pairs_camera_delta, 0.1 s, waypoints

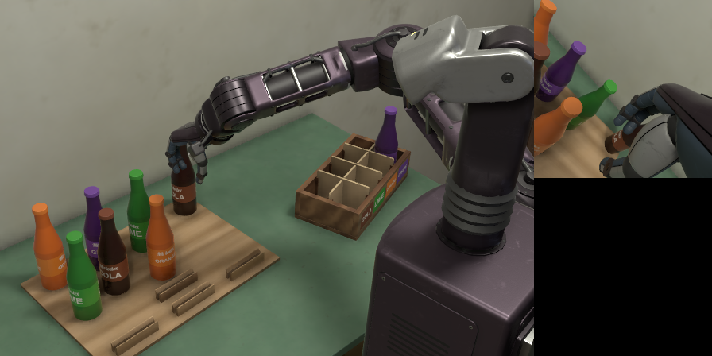R -133 -11 1219, -2 77 64, -75 -44 50, 36, tips 13 15 104, 20 64 105, 5 64 106, -8 34 56, -18 33 50. Base. Camera 915, 1 -82 -58

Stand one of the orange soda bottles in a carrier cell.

position x=-26 y=+11 z=-16 rotation rx=+0.1 ry=+0.0 rz=+0.4 grip=+1 thumb thumb_x=+0 thumb_y=-1 thumb_z=+0 index index_x=+0 index_y=+0 index_z=+0 middle middle_x=+0 middle_y=+0 middle_z=+0 ring ring_x=+0 ring_y=+0 ring_z=+0 little little_x=+0 little_y=+0 little_z=+0 | base forward=+0 left=+0 turn_left=+0.0
